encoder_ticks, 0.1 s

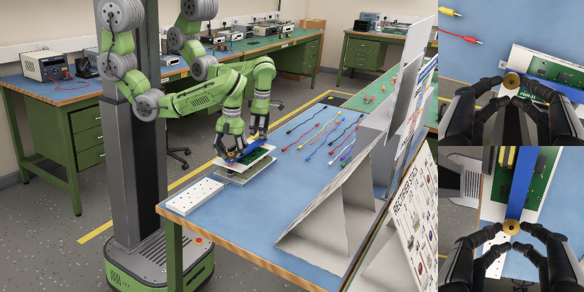R joints -19 -10 40 87 110 159 115, 435 -79 906, 0 0 -100, 97 24 0, 29, tips 18 -22 147, 18 23 147, -18 9 142, -18 -7 142. L joints -7 -38 78 66 130 135 -118, 415 155 905, 0 0 -100, 26 -96 0, 29, tips 19 22 147, 18 -23 147, -18 -8 142, -18 8 142. Torso joints 760. Base. Camera 1042 -1012 1472, -52 74 -43, 81 58 3
1837,1932,2500,3040,3302,3860,3353,29,18,-22,147,18,23,147,-18,9,142,-18,-7,142,1966,1620,2932,2798,3526,3580,711,29,19,22,147,18,-23,147,-18,-8,142,-18,8,142,760,0,0,2048

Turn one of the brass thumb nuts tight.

1833,1922,2553,2979,3352,3802,3072,39,18,-27,147,18,28,147,-18,22,146,-18,-22,145,1954,1668,2867,2838,3497,3622,1028,40,19,27,146,18,-28,146,-18,-22,146,-18,22,146,760,0,0,2048
